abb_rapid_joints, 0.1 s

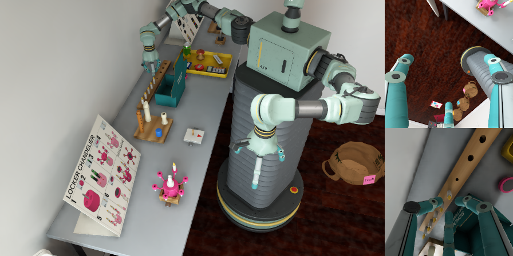R joints 79 101 -108 84 -105 73 22, 223 -690 102, 0 0 -100, -48 88 0, 29, tips 0 -23 147, 19 11 147, -20 11 147. L joints 115 37 -103 78 -112 120 -91, 555 257 402, 0 0 -100, 0 -100 0, 142, tips 0 82 147, 71 -41 147, -71 -41 147. Torso joints 424. Base. Camera 1138 567 1236, -48 -50 -72, -70 71 -2
T_ROB_R: MoveAbsJ [79.3,101.3,-107.9,84.2,-104.8,72.9,22.1], vmax, fine, tool0;
T_ROB_R: g_MoveTo 29.2;
T_ROB_R: Set_thumb [0.0,-22.5,146.7];
T_ROB_R: Set_index [19.5,11.5,146.6];
T_ROB_R: Set_middle [-19.6,11.3,146.5];
T_ROB_L: MoveAbsJ [115.3,37.0,-102.5,77.9,-112.0,120.0,-91.1], vmax, fine, tool0;
T_ROB_L: g_MoveTo 142.1;
T_ROB_L: Set_thumb [0.0,82.0,146.6];
T_ROB_L: Set_index [71.1,-41.0,146.5];
T_ROB_L: Set_middle [-71.1,-41.0,146.5];
Set_torso [424.4];
Set_base [0.0,0.0,0.0];

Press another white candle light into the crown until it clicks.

T_ROB_R: MoveAbsJ [79.2,101.3,-108.0,84.2,-104.7,72.6,22.2], vmax, fine, tool0;
T_ROB_R: g_MoveTo 29.4;
T_ROB_R: Set_thumb [0.0,-22.4,146.7];
T_ROB_R: Set_index [19.1,11.1,146.5];
T_ROB_R: Set_middle [-19.7,11.5,146.5];
Set_base [0.0,0.1,0.0];
